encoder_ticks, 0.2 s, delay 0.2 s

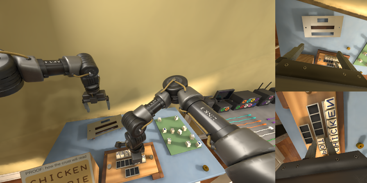R joints 95 3 -114 120 -66 -8 -66, 371 -49 66, 0 1 -100, 100 0 0, 31. L joints 116 10 -117 77 -75 29 155, 597 139 263, 0 0 -100, 0 -100 0, 110. Torso joints 801. Base. Camera 138 -17 658, 83 -16 -54, -19 -98 0
3128,2078,751,3408,1293,1963,1298,31,3365,2166,722,2926,1197,2382,3809,110,801,0,0,2048

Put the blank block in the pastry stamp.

3176,2227,734,3418,1306,2008,1199,31,3362,2166,722,2926,1199,2380,3809,110,803,0,0,2048
